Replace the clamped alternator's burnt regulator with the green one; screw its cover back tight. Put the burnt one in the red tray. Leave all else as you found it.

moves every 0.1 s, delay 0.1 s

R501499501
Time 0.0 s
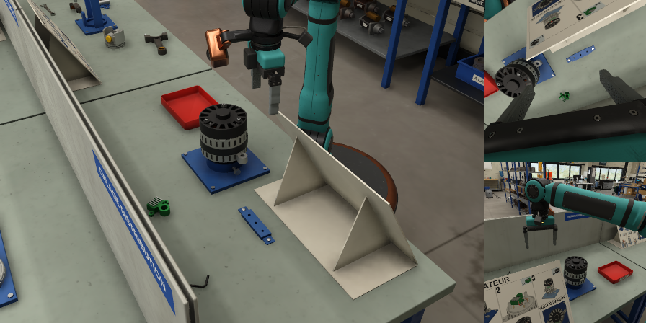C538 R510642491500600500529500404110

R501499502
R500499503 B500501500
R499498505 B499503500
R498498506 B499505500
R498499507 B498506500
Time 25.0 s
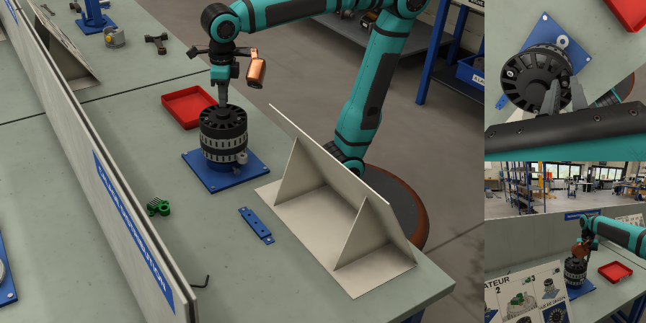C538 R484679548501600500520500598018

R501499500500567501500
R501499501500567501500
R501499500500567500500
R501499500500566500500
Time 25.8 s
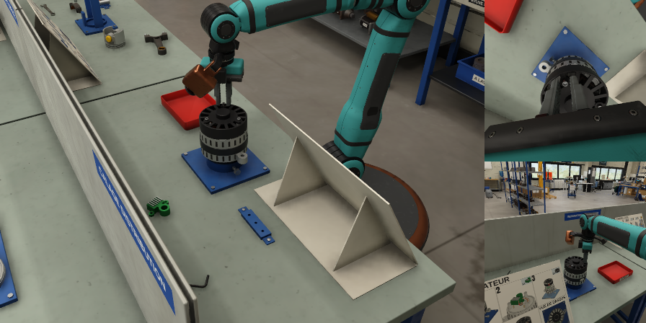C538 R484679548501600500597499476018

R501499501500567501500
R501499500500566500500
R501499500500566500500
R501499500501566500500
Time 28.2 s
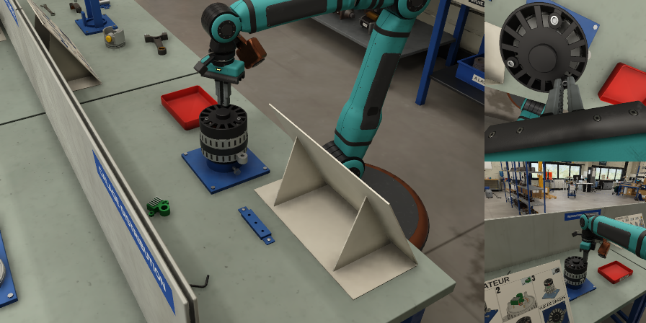C538 R484679548500600500406500534009

R501499500500433500500
R501499500500433500500
R501499500500433500500
R501499500499433500500
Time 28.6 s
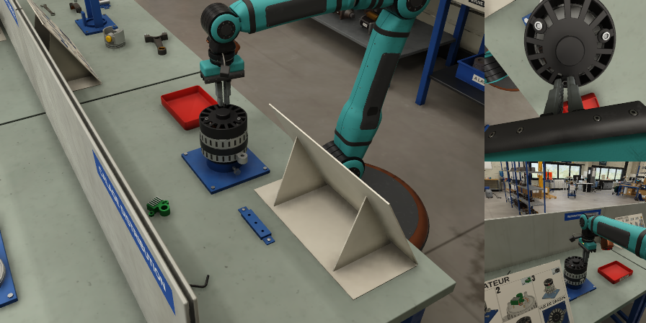C538 R484679548500600500410500456009

R502499500499433500500
R502499500499434500500
R502499500500434501500
R502499500499433500500
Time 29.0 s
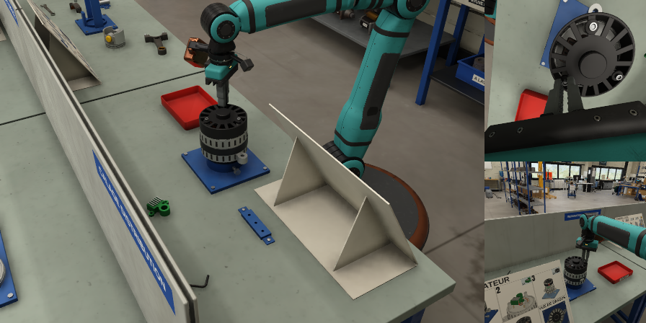C538 R484679548500600500469500405009

R502499500499433500500
R502499501499433500500
R502499501500433500500
R502499501500433500500
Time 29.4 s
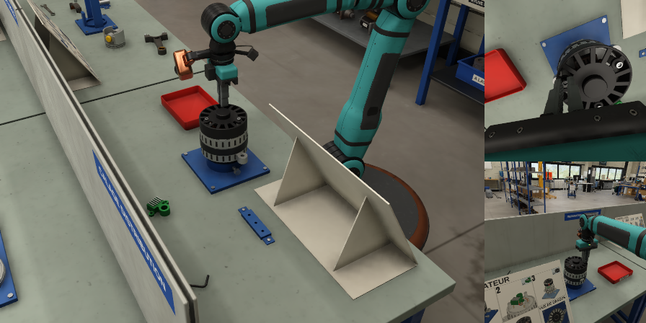C538 R484679548500600500548500412009

R502499501500433499500
R502499501500434499500
R502499501500434499500
R502499501500433500500
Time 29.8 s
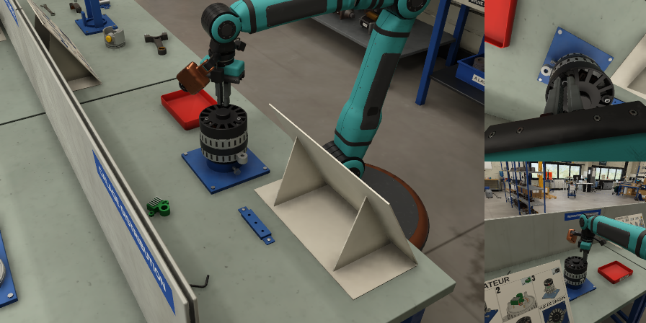C538 R484679548500600500596500473009

R501499501500433500500
R501499501500433499500
R501499501500434499500
R501499501500434499500
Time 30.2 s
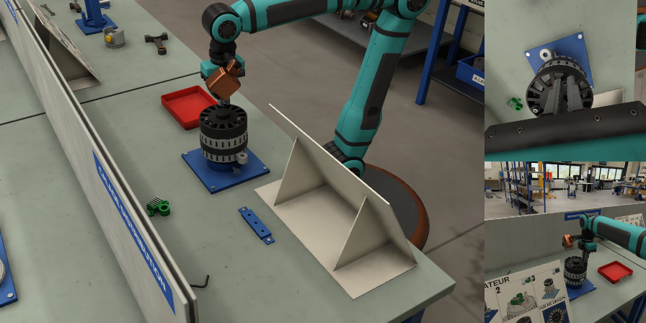C538 R484679548500600500586500551009

R501499501500433500500
R501499501500433500500
R501499501500435500500
R500499501500452500500
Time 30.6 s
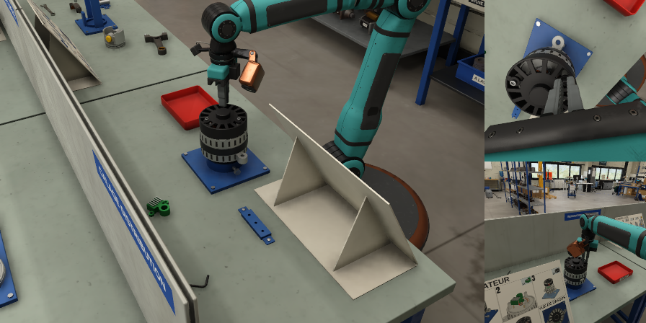C538 R484679548500600500522500597009

R500499501500473500500
hold
hold
hold
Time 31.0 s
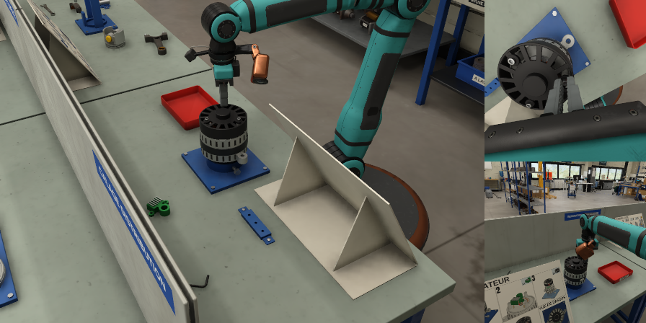C538 R484679548500600500489500599009

R500499501501523500510
R500499501501546500508
R501499500500563500500
R501499500500566501500
